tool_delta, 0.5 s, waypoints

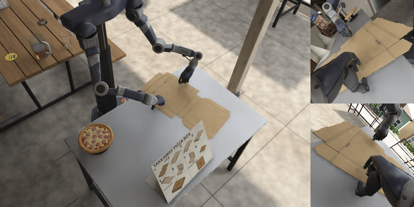R 69 1526 1182, 4 100 4, 64 -6 76, 27, tips 16 18 107, 16 76 108, 6 43 74, -10 40 66, -21 39 60. L 276 1526 1423, -4 100 -5, 65 6 76, 28, tips 16 -17 107, 16 -77 108, 6 -43 75, -10 -40 66, -21 -39 59. Base. Camera 2389, 3 79 62, 100 -4 0

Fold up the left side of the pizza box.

R500499518499500500501t500500500i500500500m500501500r500500501l500500500 L500501519500501500499t500500499i500501499m500500501r500499500l499500500 B500500500
